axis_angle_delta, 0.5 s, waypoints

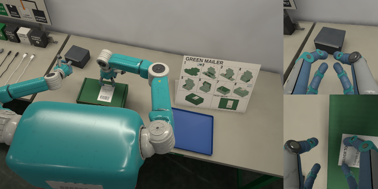R 501 -8 951, 14 -1 -99, -67 73 -10, 66, tips 0 -40 123, 40 0 123, 0 40 123, -40 0 123. L 545 233 1003, 90 0 -43, 31 -71 64, 20, tips 0 16 123, 17 0 123, 0 -17 123, -16 0 123. Base. Camera -297 -189 1983, 57 -1 -82, 7 -100 6

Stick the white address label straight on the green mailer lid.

right position: 0.4 0.0 -0.3; rotation: 0.24 -0.97 -0.06 0.2; gripper: 6.6; index: -0.1 0.0 0.0; middle: 0.0 0.0 0.0; ring: 0.0 0.0 0.0
left position: -0.1 0.0 0.0; rotation: 0.23 -0.56 0.79 0.4; thumb: 0.0 0.0 0.0; index: 0.0 0.0 -0.1; middle: 0.0 0.0 0.0; ring: 0.0 0.0 0.0
base: 0.0 0.0 0.0
